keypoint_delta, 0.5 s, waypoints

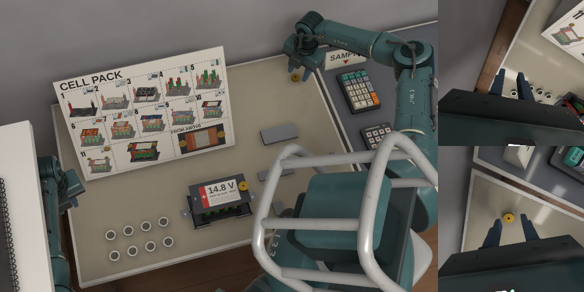R 254 1305 881, 0 100 -1, 77 -1 -63, 40. L -346 1226 438, 0 100 -1, 86 0 50, 26. Base. Camera 2144, 1 90 44, 100 -2 0

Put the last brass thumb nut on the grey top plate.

R495522502501501501500501500
